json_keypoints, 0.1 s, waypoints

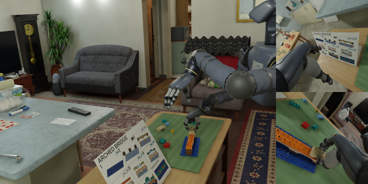R 415 -218 85, 6 0 -100, 96 -26 6, 25, tips 15 26 124, 24 66 125, 6 67 125, -11 42 56, -22 42 51. L 531 162 395, 0 0 -100, -91 -42 0, 96, tips 15 12 123, 21 -106 124, 4 -106 125, -13 -107 122, -28 -104 102. Base. Camera 628 1285 792, 7 -96 -29, -100 -5 -6
{"right": {"points": [408.0, -217.5, 205.1, 393.4, -212.0, 83.9, 437.2, -223.8, 86.6], "thumb": [14.5, 26.2, 124.4], "index": [24.1, 66.4, 125.3], "middle": [5.5, 67.0, 125.4], "ring": [-10.5, 42.3, 55.9], "little": [-22.0, 41.6, 50.8]}, "left": {"points": [531.0, 162.3, 515.2, 478.7, 137.4, 395.2, 583.8, 186.5, 395.2], "thumb": [15.1, 12.0, 123.1], "index": [21.1, -105.7, 124.2], "middle": [4.0, -106.2, 125.3], "ring": [-12.5, -106.9, 121.5], "little": [-28.1, -104.4, 102.2]}, "base": [0.0, 0.0, 0.000]}

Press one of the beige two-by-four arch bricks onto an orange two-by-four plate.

{"right": {"points": [407.3, -217.4, 207.0, 399.2, -213.6, 86.4, 429.4, -221.7, 88.1], "thumb": [19.2, 58.2, 112.4], "index": [21.6, 50.0, 120.5], "middle": [5.2, 52.2, 119.5], "ring": [-9.8, 41.8, 56.0], "little": [-21.6, 41.6, 50.7]}, "left": {"points": [531.3, 162.6, 514.9, 479.4, 137.1, 394.8, 584.5, 186.3, 395.0]}, "base": [0.2, -0.1, 0.001]}
